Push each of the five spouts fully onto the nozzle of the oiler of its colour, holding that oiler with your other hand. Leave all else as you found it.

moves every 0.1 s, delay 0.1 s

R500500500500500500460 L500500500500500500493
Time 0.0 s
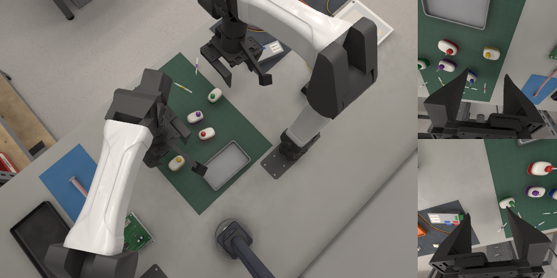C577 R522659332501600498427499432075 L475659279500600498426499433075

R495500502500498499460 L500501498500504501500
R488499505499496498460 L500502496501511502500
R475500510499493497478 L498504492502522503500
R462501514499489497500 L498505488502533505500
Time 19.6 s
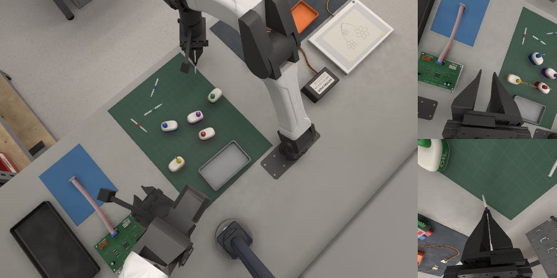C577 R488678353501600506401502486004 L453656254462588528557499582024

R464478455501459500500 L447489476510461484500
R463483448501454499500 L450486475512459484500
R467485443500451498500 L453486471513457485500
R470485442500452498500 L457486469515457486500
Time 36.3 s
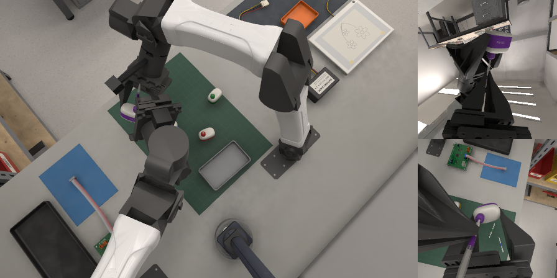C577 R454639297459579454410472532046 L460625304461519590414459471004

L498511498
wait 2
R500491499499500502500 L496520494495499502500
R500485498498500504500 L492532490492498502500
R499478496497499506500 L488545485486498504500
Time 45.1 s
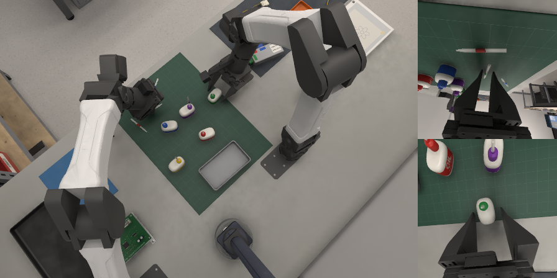C577 R506684327474593475421494561053 L455684317543586527442503582018

hold
L500509498498500501500
hold
R500502497498500500495
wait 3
L500501500
L500492502500500501500
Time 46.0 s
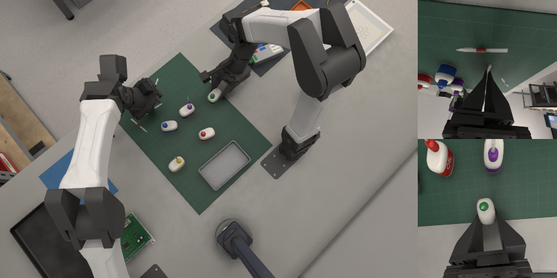C577 R506685327473593475421494561029 L455684317544586527442503581003

L497479508504499503500
L491472515508497506500
L480472528516493511500
L470474541525489516500
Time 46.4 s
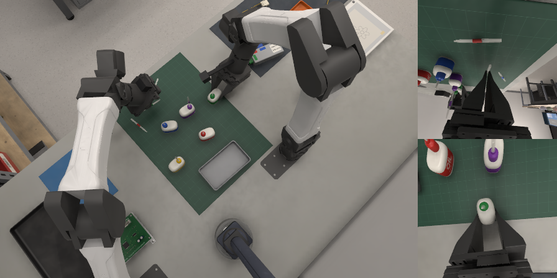C577 R506685327473593475421494562029 L454680320540586531441499580003

L462469550533484520500
L458460550537480521500
L459451540538477518500
L469445527538478514500
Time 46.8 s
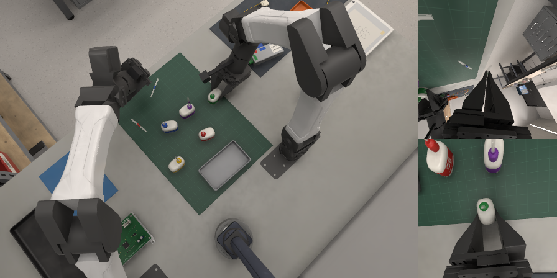C577 R506685327473593475421494561029 L440671337510574567432456559003

L495446514534483510500
L520449506531488506500
L544454499527494502500
L556457493525498499500
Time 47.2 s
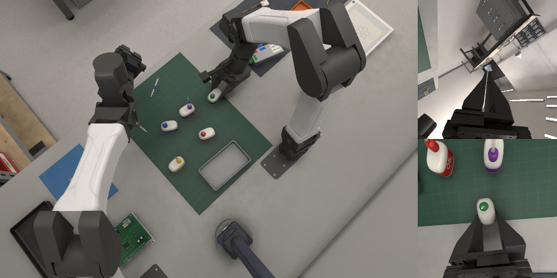C577 R506685327473593475421494561029 L435653345480536591432428514003

L560458486524499497500
R500500498 L559458480524499495500
R499491499499500500500 L557459472523499492500
R497480500500500501500 L555461464523500490500
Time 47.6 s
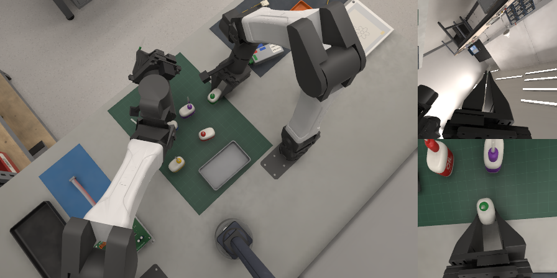C577 R506684327473593475421494562029 L458639341479506598431429490003

R493467502500502503500 L552463456522500487500
R488457501499504506500 L548466450521501485500
R480449498495507509500 L539471452519501484500
R473443493491510512500 L528477461516501485500
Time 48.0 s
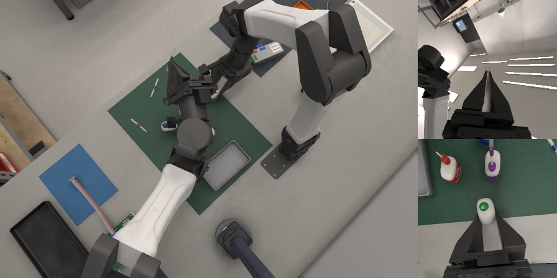C577 R504675327471592473423494564029 L479627326479482596421446472003

R468438489487512514500 L517483483511501489500
R467435484485512514500 L506487502506500493500
R470442477486507512500 L499490511504500496500
R474452471489501510500 L498494513
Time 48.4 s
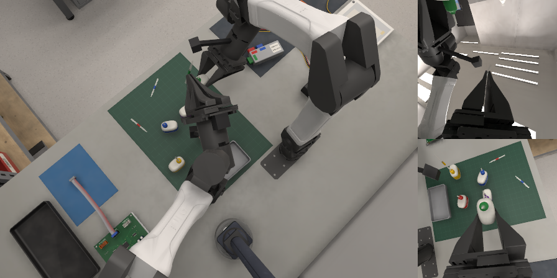C577 R494653323453581465434495575029 L487621318477471593414462467003

R482469471493496506500 L498501509
R488482476496494503500 L499503506499500500500
R493491485
hold
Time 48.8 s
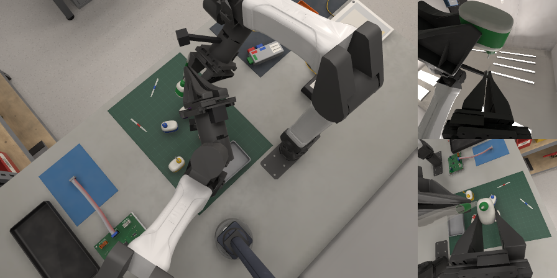C577 R486642313448573454433499574029 L486619321476469592413464466003

R498494497
hold
L500503503
R499496499499501501500 L497509500498499500500
R498497500499502500500 L495515497496497501500
R498497499499502500500 L495516497
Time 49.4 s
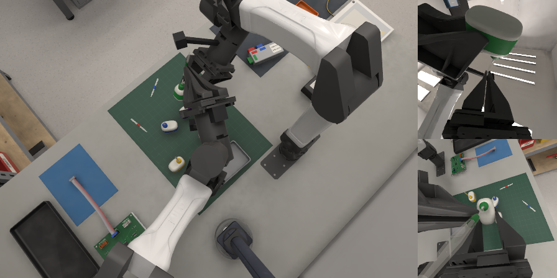C577 R485641311449572454432500574029 L486619321476470592413464466003

R499497499499501500500
hold
hold
hold
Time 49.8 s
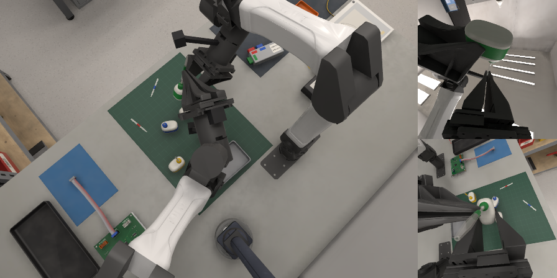C577 R485641311449572454434501575029 L485622320475472592414463465003

L499500501500500500500
L500496501501500499500
L500495501
R499497499500501500500
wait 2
L500502500500500500500
L499508498498500501500
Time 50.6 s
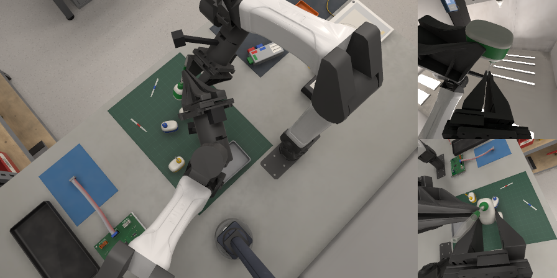C577 R485641312449572454434502575029 L485622320475472593414463465003

L498509498
hold
hold
R497491500500500504500 L495521499495497501500
R495484500499501507500 L491536499492495501500
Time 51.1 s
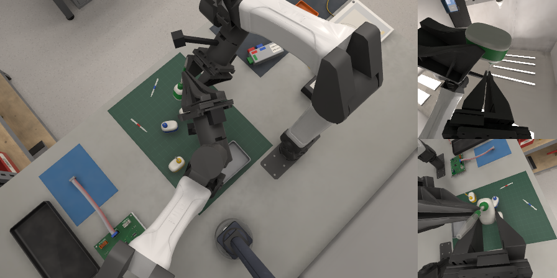C577 R485641311449573454434502575029 L485622320475472593414462465003

R493477499499501510500 L488551498487493503500
R491471499499500513500 L484567496481491507500
R490464499498500516500 L479582493476489510500
R488457498498500519500 L475594489471487512500
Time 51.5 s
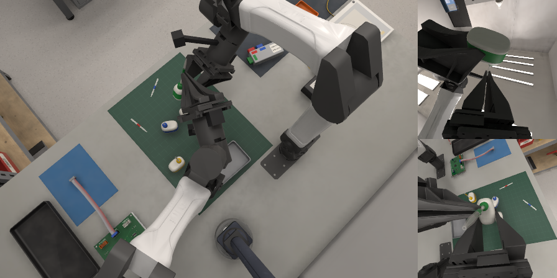C577 R485641312448572454435502576029 L484624319473473592414464464003

R488456499 L474596489470486513500
hold
hold
R489458499 L477589493470487513500
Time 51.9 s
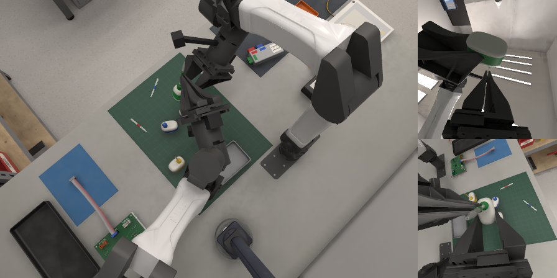C577 R485641312448572454434501576029 L484626319473472592414464463003

R490465499498501515500 L482576495475489510500
R492474499498501512500 L487559498481492508500
R495482498499500508500 L493543501486495506500
R497489498499500505500 L498526502492497503500
R500497498500500501500 L502507502498500501500
R503504498500500498500 L504492502503502499500
R503505498501500497500 L504489502504502498500
hold
R502502499500500499500 L502496503502501499500
R501500499500500500500 L501501503500500500500
L503502502
R501500499500500500500 L502502502500500500500
L501502503
hold
L501502502499500501516
hold
L502502502
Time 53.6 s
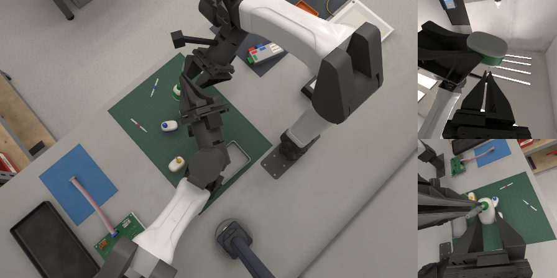C577 R485641311449573454434502575029 L484625318473471592413466463017

hold
R501499499 L502501501500500500500
R503497502501500499500 L502501495
R506497507503499497500 L502500488501500500500
R513503516509497495500 L504499480
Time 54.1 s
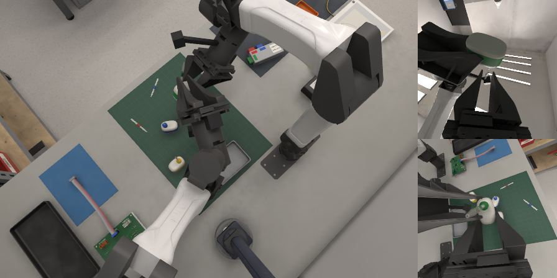C577 R486641312450573454434503575029 L484625318473471592413466463019

R521515524514495494500 L505492477
R527536528516494492500 L504477483501500498500
R530553528515493490500 L502468494500500496500
R532564522512492489500 L498480512494501495500
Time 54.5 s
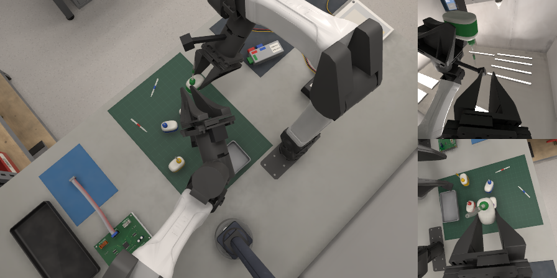C577 R494649321459585466429494570029 L486623312473472592413466464019

R531566516509493490500 L494501528488503493500
R526560510507495493500 L485528536481502490500
R520552505504496495500 L476546536478499486500
R513542501502497496500 L470557530475496482500
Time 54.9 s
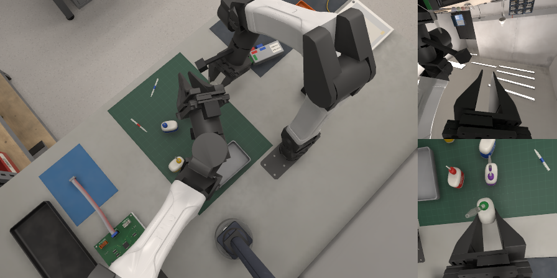C577 R504673327471592474423493563029 L483627322474493596409469473019

R507533499 L466563520473493480500
R504524498 L463564507471489478500
R503518498 L461563497471485476500
R503511498 L459557484471480475500
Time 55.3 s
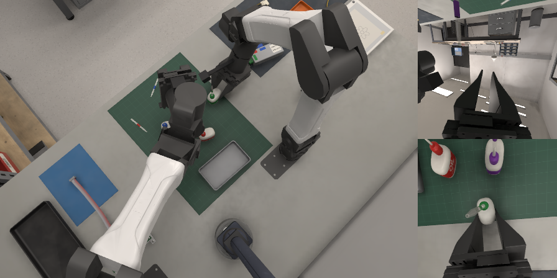C577 R506684327473593475421494562029 L470650328468534588405486471019

L459551474472475475500
L460542463473471476500
L463535458475469477500
L471529461479472482500
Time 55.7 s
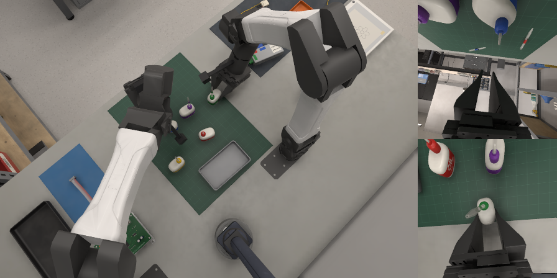C577 R506684327473593475422494562029 L454668316461574555419500442019

L479527468484477487500
L486525479490485493500
L493521488495493496500
L497516493497497498500
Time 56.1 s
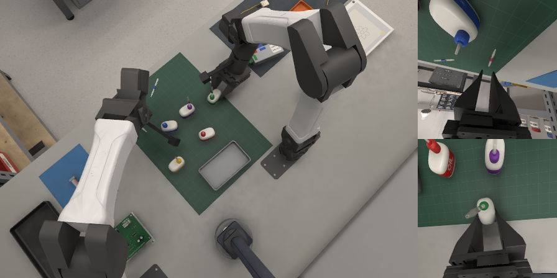C577 R506684327473593475422494562029 L447676306462587531437500422019

L500512495
hold
hold
R503506499499500499520 L498512500498500500500
R503504499 L495517501498501500500
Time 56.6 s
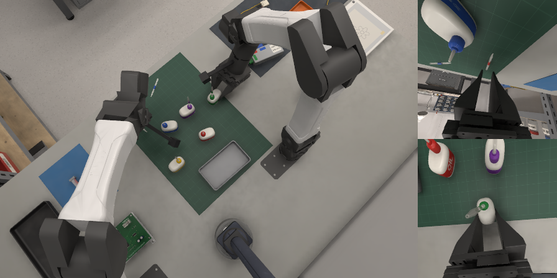C577 R506684327473593475422494562029 L446678305462588529438499421019

R504496500500500499500 L493521502
R505485503501500500500 L492521503
R507471507 L493519502
R510459511 L496515500498501499480
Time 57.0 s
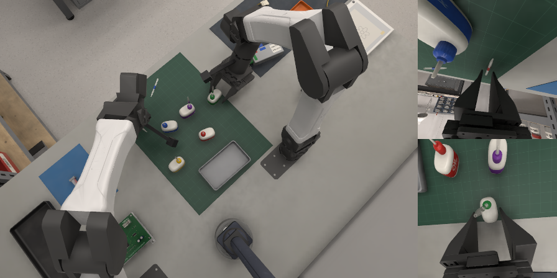C577 R508682326474593473422496562049 L444684306462588529438499422019

R515450507
R520445499503499500519
R520448488504493500500 L498509498498500500500
R518457481505485500500
